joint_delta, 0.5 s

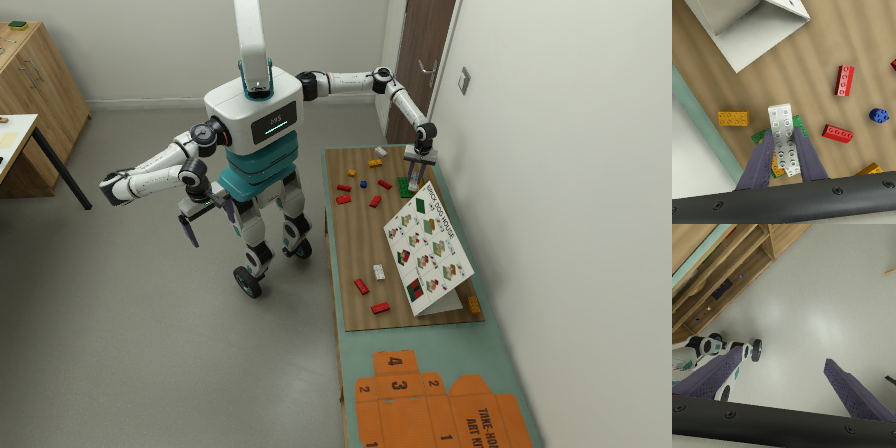R joints 66 88 -37 122 -74 115 -143, 304 -402 333, 0 0 -100, 0 -100 0, 128. L joints 92 59 -105 75 -85 78 -44, 514 435 134, 0 0 -100, -86 -51 1, 30. Torso joints 390. Base. Camera 1095 -690 1336, -42 46 -78, 71 70 3

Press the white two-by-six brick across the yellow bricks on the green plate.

R502498501498500504501500 L443519491351534450496470 T498 B500500500
